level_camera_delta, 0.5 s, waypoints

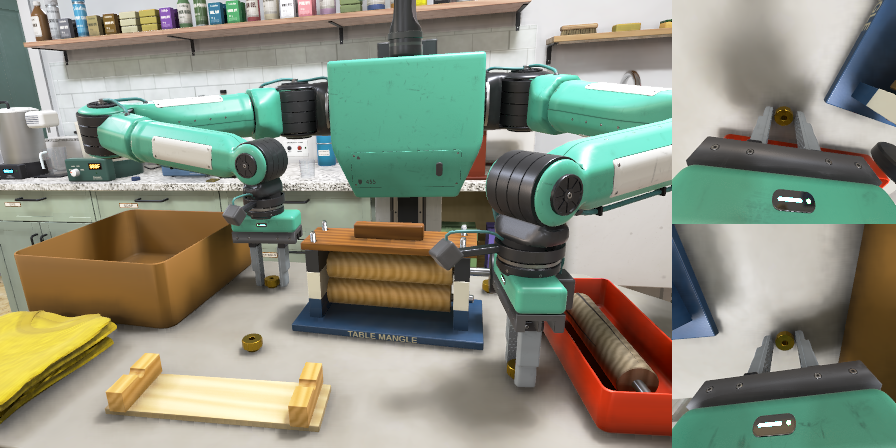R -129 317 748, 0 100 1, -98 0 19, 34. L 196 316 459, 0 100 1, 12 -1 99, 33. Base. Camera 334, -1 29 96, 100 5 0

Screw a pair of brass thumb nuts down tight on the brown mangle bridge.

R501488499500499500480 L500489500500500500480 B500500500
